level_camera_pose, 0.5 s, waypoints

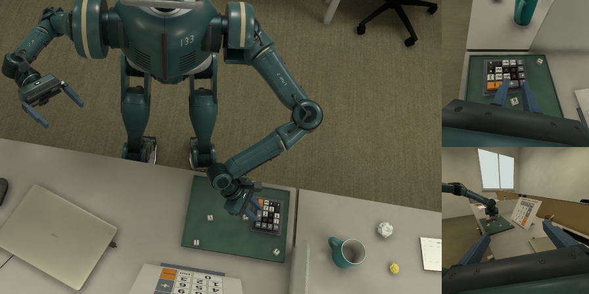R -350 1101 599, 74 7 -67, -64 -25 -73, 110. L 228 1294 379, 62 73 -28, -42 0 -91, 27. Base. Camera 2117, 8 90 42, 100 -9 0
R412775400574507433436475427110 L557824345562573472458500409027 B500500500

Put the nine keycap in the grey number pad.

L551827345570571497495500400027
